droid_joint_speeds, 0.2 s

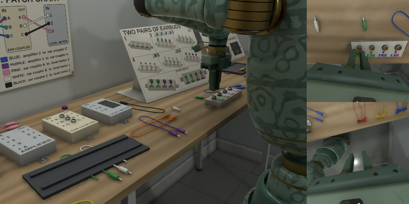R joints 129 101 -108 134 138 -125 64, 308 -415 193, 1 1 -100, 26 -97 -1, 25. L joints 104 15 -111 118 109 -85 128, 351 27 70, 0 2 -100, 0 -100 -2, 14. Torso joints 286. Base. Camera -366 832 405, 76 -55 -35, -59 -81 0

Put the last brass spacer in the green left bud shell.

[0.00, 0.00, 0.00, 0.00, 0.00, 0.00, -0.01, 0.78, -0.16, -0.09, -0.09, -0.13, -0.19, 0.07, -0.01, 0.89, 0.000, 0.000, 0.000, 0.00]
